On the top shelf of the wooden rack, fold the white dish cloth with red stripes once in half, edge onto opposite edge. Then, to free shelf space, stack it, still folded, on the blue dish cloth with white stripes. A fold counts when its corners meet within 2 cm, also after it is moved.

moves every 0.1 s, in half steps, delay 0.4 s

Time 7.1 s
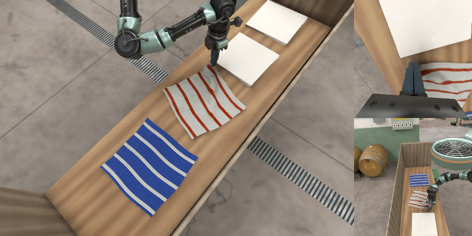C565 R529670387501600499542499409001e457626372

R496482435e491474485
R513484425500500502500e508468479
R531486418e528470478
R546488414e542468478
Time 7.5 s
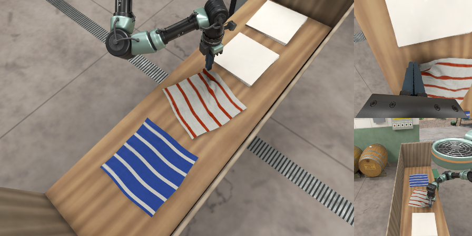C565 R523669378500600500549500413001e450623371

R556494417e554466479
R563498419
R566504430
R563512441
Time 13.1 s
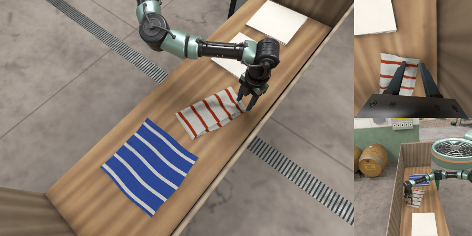C565 R551669339501600498562497421038e478607364

R447494483500464500500
R447496483500464500500e450492496
R447498485502464502500
R447498483500464502500
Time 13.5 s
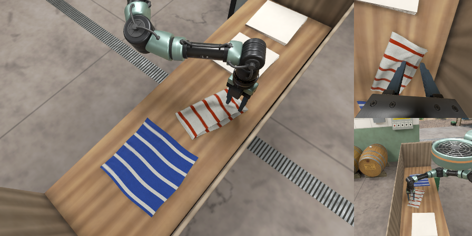C565 R540666336501600498581498442038e468607363

R449500483500464500500
R447502483502464500500
R447502483502462502500
R447504483500462502500
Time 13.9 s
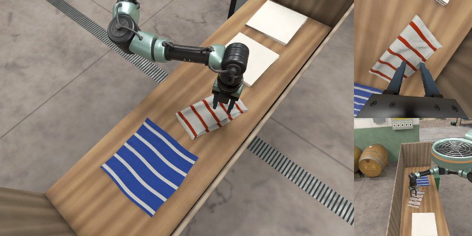C565 R528665332501600499594498466038e457606362

R449504483500464502500e463492505
R449506483500464500500e463490505
R449508483500464500500
R453510484500464502500
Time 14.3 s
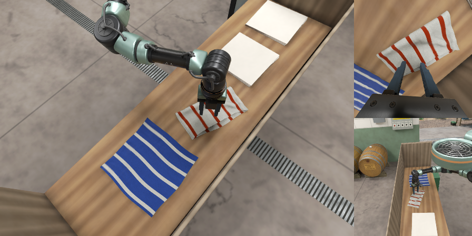C565 R517665328501600499600499494038e448606363

R459512486500462502500
R471514491502462500500
R484514495502466500500
R494510497500480502500
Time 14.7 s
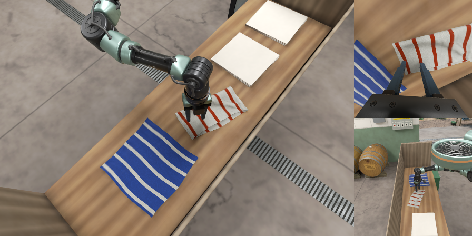C565 R506667325501600500598499522038e440605365

hold
hold
R500498500500500500500
hold
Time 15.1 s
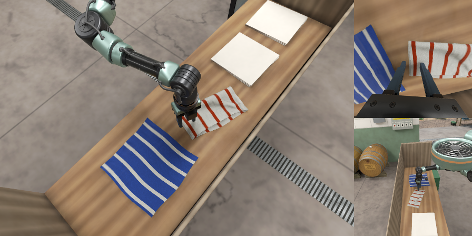C565 R500670323501600500589499546038e438605366

R500502500500500498500
R498508500502500496500
R498516502503500492500
R498522502
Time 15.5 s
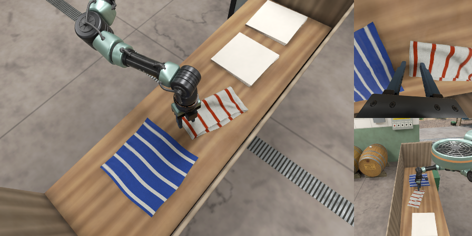C565 R500670323500600500588500547038e438605366

R498524502
R500518500
R500512500
R500506500
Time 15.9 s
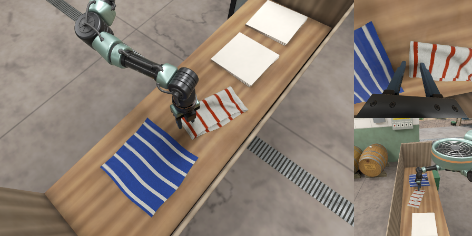C565 R500672323504600502588496547038e437607367

R500502500
hold
hold
R504502502500500500487
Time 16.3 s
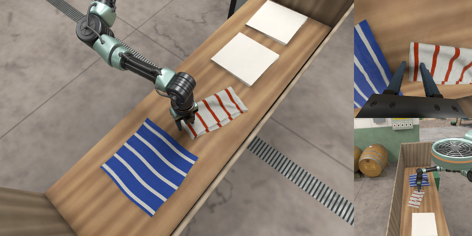C565 R500676323504600501588496547038e437609367

R508502505
R511502507500500500482
R512502505
R510502505500500500492
R511504507500500500492
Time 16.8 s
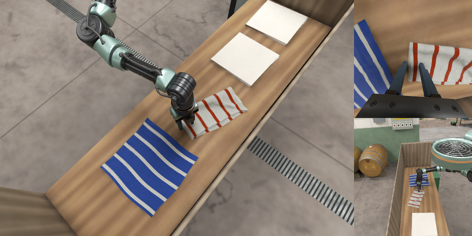C565 R501676323504600501588496547026e437609367

R510504505
R506504503
hold
hold
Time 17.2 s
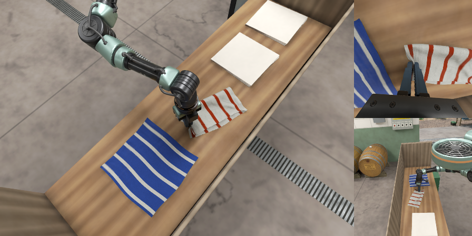C565 R503676325504600501588496547006e439609367

R500494500500500504500
R498480498497500508500
R495458493497500506495
R487444487
R476434476
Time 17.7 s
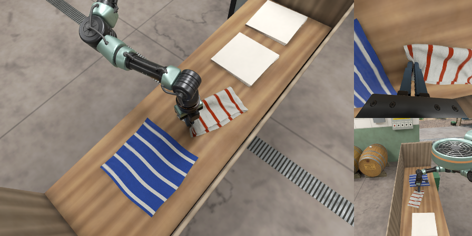C565 R503675325503600501588497547005e439609367

R467432467e489458491
R458438456
R450450449500498502500
R448466447496494504500
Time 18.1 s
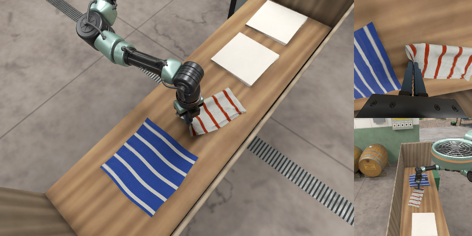C565 R501664322500600500588500547003e439603365

R450480447492490505500
R450490449489488507500
R450496447487488509500
R450500447487488507500e492488501
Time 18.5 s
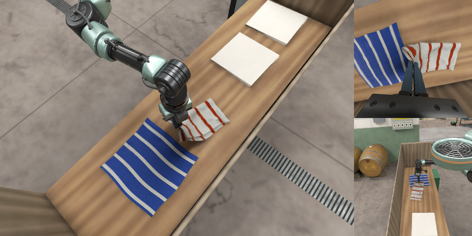C565 R490653311499600499587501549003e437596364

R450502447487488507500e492486501
R450500447487488507500
R450502447489488507500
R449512441489488507500
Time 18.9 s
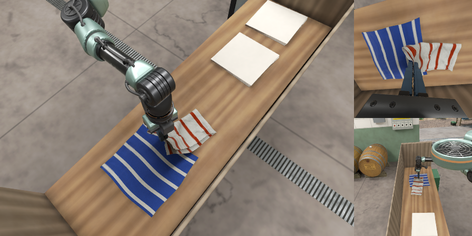C565 R479652300494599491582510556003e435593364

R449526437487488509500
R453538444487486509500
R456546450487486507500
R463550459487488507500
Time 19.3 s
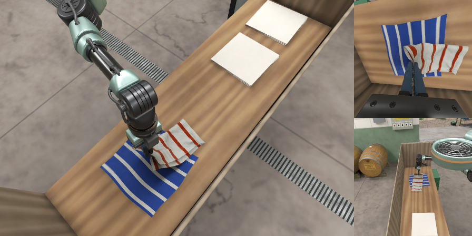C565 R468653288491598482576519562003e435592364

R471550465487488507500
R478542472487488507500
R484536480489488507500
R487526487
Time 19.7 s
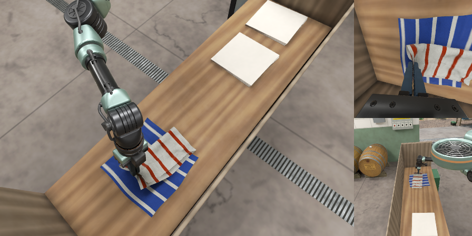C565 R459662277487595472568529567003e438596364

R493518491498498502500
hold
R500502500
R500500500
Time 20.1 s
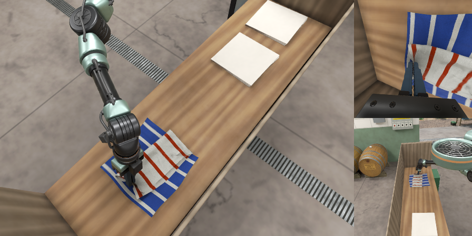C565 R454670272486592465562536570003e438601364

hold
hold
hold
R500500500500500500527
hold
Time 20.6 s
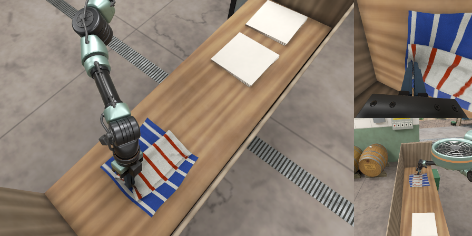C565 R454671271485592464561537570003e439601364

hold
hold
R500498502e494492501
R501486506
R505468512500500500520
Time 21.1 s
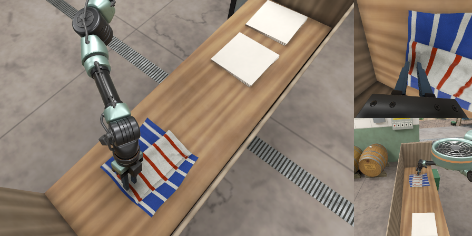C565 R454671271485592464561537570030e439601364

R510450523
R511434535500500500525
R512428545
R511430553e452462518
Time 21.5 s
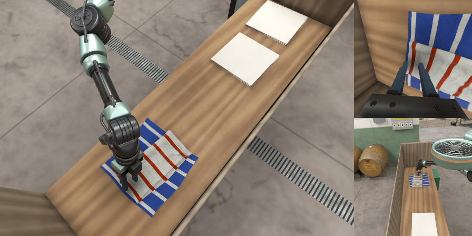C565 R455669272485592464561537570030e436599365

R510442549e460470519
R506458541e473482514
R506478523e485490509
hold
